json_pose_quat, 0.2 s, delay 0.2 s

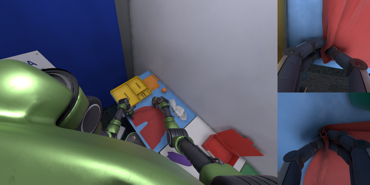R 524 32 19, 0 0 -100, -48 -88 1, 2, tips 0 -6 146, 12 13 147, -12 13 147. L 314 221 18, 1 0 -100, -36 -93 0, 0, tips 0 9 146, 12 -5 147, -12 -5 146. Base. Camera 92 28 1002, 45 21 -87, 42 -91 0
{"right": {"position": [0.524, 0.032, 0.019], "rotation": [0.003, 0.969, -0.246, -0.001], "gripper": 0.002, "thumb": [0.000, -0.006, 0.146], "index": [0.012, 0.013, 0.147], "middle": [-0.012, 0.013, 0.147]}, "left": {"position": [0.314, 0.221, 0.018], "rotation": [0.001, 0.983, -0.185, 0.004], "gripper": 0.000, "thumb": [0.000, 0.009, 0.146], "index": [0.012, -0.005, 0.147], "middle": [-0.012, -0.005, 0.146]}, "base": [0.000, 0.000, 0.000]}

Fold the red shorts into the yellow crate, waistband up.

{"right": {"position": [0.524, 0.029, 0.025], "rotation": [0.002, 0.969, -0.246, -0.001], "gripper": 0.000, "thumb": [0.000, 0.020, 0.130], "index": [0.012, -0.006, 0.138], "middle": [-0.012, -0.008, 0.137]}, "left": {"position": [0.312, 0.218, 0.031], "rotation": [0.000, 0.982, -0.189, -0.003], "thumb": [0.000, -0.014, 0.132], "index": [0.012, 0.014, 0.137], "middle": [-0.012, 0.011, 0.138]}}
